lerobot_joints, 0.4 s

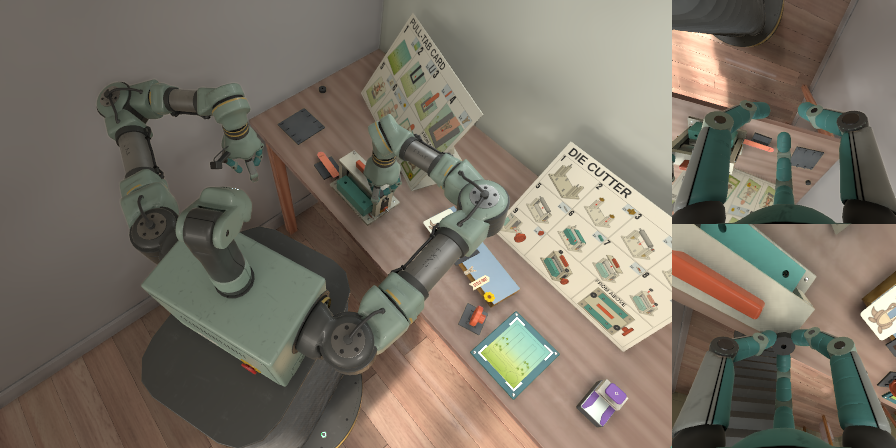R joints 98 21 -100 96 -114 99 -27, 498 -62 125, -1 0 -100, -34 -94 0, 21, tips 0 -18 146, 16 9 146, -16 9 146. L joints 95 59 -76 134 -120 126 150, 347 256 200, 0 0 -100, -45 89 0, 38, tips 0 27 147, 23 -13 147, -24 -14 146. Torso joints 328. Base. Camera -119 -293 1110, 42 25 -87, 50 -87 -1
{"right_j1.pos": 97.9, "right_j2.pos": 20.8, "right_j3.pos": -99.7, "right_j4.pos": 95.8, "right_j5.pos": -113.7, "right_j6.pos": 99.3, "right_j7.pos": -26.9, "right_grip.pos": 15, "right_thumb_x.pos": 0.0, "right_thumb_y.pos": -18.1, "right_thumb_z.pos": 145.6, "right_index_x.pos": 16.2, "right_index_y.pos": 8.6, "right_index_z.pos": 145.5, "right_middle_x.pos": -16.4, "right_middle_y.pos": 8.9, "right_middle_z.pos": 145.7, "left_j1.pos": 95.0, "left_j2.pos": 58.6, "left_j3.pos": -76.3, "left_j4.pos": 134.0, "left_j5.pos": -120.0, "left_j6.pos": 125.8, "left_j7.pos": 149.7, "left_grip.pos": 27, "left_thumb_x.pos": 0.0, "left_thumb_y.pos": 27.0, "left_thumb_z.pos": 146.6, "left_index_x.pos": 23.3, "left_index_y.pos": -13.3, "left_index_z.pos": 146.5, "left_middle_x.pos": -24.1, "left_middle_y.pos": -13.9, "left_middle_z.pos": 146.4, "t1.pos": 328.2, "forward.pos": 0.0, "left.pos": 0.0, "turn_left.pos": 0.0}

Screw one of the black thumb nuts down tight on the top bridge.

{"right_j1.pos": 92.4, "right_j2.pos": 21.4, "right_j3.pos": -91.7, "right_j4.pos": 96.0, "right_j5.pos": -122.7, "right_j6.pos": 108.1, "right_j7.pos": 30.9, "right_grip.pos": 4, "right_thumb_x.pos": 0.0, "right_thumb_y.pos": -4.3, "right_thumb_z.pos": 138.9, "right_index_x.pos": 4.0, "right_index_y.pos": -1.2, "right_index_z.pos": 138.5, "right_middle_x.pos": -4.0, "right_middle_y.pos": -1.2, "right_middle_z.pos": 138.3, "left_j1.pos": 95.0, "left_j2.pos": 58.6, "left_j3.pos": -76.4, "left_j4.pos": 134.0, "left_j5.pos": -120.0, "left_j6.pos": 125.8, "left_j7.pos": 149.6, "left_grip.pos": 27, "left_thumb_x.pos": 0.0, "left_thumb_y.pos": 26.9, "left_thumb_z.pos": 146.9, "left_index_x.pos": 23.7, "left_index_y.pos": -13.4, "left_index_z.pos": 146.7, "left_middle_x.pos": -23.8, "left_middle_y.pos": -13.6, "left_middle_z.pos": 146.3, "t1.pos": 328.2, "forward.pos": -0.1, "left.pos": 0.0, "turn_left.pos": 0.0}
